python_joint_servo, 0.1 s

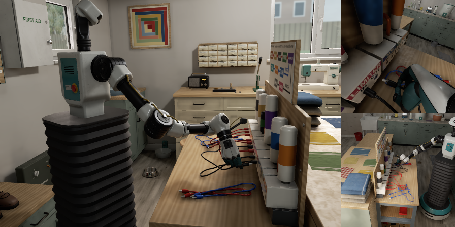R joints -3 48 79 13 -91 149, 295 -671 71, 30 -26 -92, -82 -57 -10, 0, tips 18 37 106, 19 53 108, 6 46 62, -11 43 55, -23 42 50. Torso joints 425. Base. Camera -781 -1225 593, 73 65 -22, 66 -75 -4
arm.servo_j([-0.053, 0.843, 1.379, 0.233, -1.596, 2.594])
arm.gripper.move(0.000)
arm.move_thumb(0.018, 0.037, 0.106)
arm.move_index(0.019, 0.053, 0.108)
arm.move_middle(0.006, 0.046, 0.062)
arm.move_ring(-0.011, 0.043, 0.055)
arm.move_little(-0.023, 0.042, 0.050)
torso.move(0.425)
base.move(0.000, 0.000, 0.000)

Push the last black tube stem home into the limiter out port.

arm.servo_j([-0.057, 0.843, 1.385, 0.232, -1.599, 2.598])
arm.move_thumb(0.020, 0.052, 0.098)
arm.move_index(0.022, 0.038, 0.099)
arm.move_middle(0.006, 0.046, 0.060)
arm.move_ring(-0.011, 0.044, 0.054)
arm.move_little(-0.022, 0.043, 0.049)
